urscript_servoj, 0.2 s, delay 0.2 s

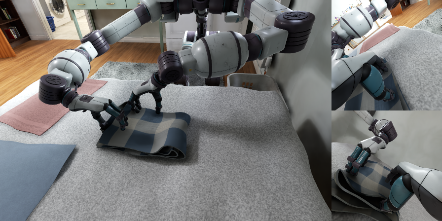R joints 108 45 -59 64 129 -75 -80, 901 -256 57, 3 42 -91, 7 90 42, 67, tips 21 14 153, 30 101 155, 6 101 154. L joints 130 20 -97 90 105 -49 -32, 757 -169 35, 1 0 -100, 7 100 0, 70, tips 22 -13 154, 30 -103 155, 6 -103 154. Torso joints 126. Camera 1357 73 544, -75 -20 -63, -22 97 -5
servoj([1.8776, 0.7891, -1.0346, 1.1239, 2.2526, -1.3087, -1.3924]) # right
rq_move(112) # right
set_thumb([0.021, 0.014, 0.153]) # right
set_index([0.030, 0.101, 0.155]) # right
set_middle([0.006, 0.101, 0.154]) # right
servoj([2.2759, 0.3543, -1.6861, 1.5681, 1.8326, -0.8495, -0.5613]) # left
rq_move(105) # left
set_thumb([0.022, -0.013, 0.154]) # left
set_index([0.030, -0.103, 0.155]) # left
set_middle([0.006, -0.103, 0.154]) # left
set_torso([0.126])

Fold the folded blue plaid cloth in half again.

servoj([1.8857, 0.7731, -1.0333, 1.0962, 2.2466, -1.3190, -1.3990]) # right
rq_move(114) # right
set_thumb([0.021, 0.015, 0.153]) # right
servoj([2.2746, 0.3520, -1.6882, 1.5648, 1.8327, -0.8522, -0.5614]) # left
rq_move(135) # left
set_thumb([0.021, -0.022, 0.153]) # left
set_index([0.029, -0.097, 0.155]) # left
set_middle([0.006, -0.099, 0.154]) # left
